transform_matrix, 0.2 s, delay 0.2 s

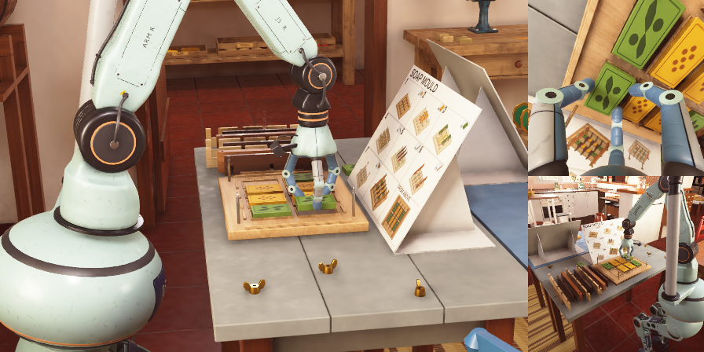R 350 78 53, 0 0 -100, 0 100 0, 49, tips 0 -42 147, 24 15 145, -21 15 145. Base. Camera 108 -1503 622, 9 95 -31, 99 -10 -3
matrix: -1.000 -0.001 0.002 0.350 -0.001 1.000 0.000 0.078 -0.002 0.000 -1.000 0.053; gripper: 0.049; thumb: 0.000 -0.042 0.147; index: 0.024 0.015 0.145; middle: -0.021 0.015 0.145
base: 0.000 0.000 0.000

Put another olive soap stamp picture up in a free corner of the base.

matrix: -1.000 -0.019 0.006 0.352 -0.019 1.000 -0.019 0.081 -0.005 -0.019 -1.000 0.047; gripper: 0.033; thumb: 0.000 -0.027 0.144; index: 0.026 0.007 0.144; middle: -0.022 0.003 0.143
